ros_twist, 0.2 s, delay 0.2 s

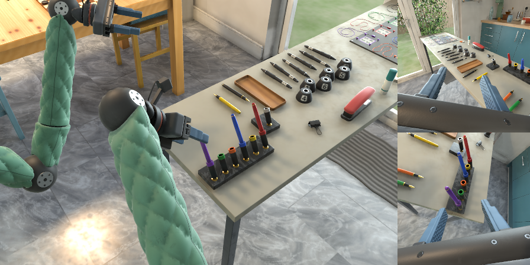R 737 -198 175, 70 -10 -71, 36 -81 46, 63. L 856 231 251, 80 -56 -21, -60 -77 -24, 63. Camera 396 -661 762, 44 56 -70, 79 -61 0

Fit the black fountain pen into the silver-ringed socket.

right_twist: {linear: {x: -0.140, y: -0.186, z: 0.051}, angular: {x: 0.00, y: 0.00, z: 0.00}}
right_gripper: {position: 0.070}
left_twist: {linear: {x: 0.170, y: -0.129, z: -0.105}, angular: {x: 0.22, y: 0.29, z: -0.48}}
left_gripper: {position: 0.039}
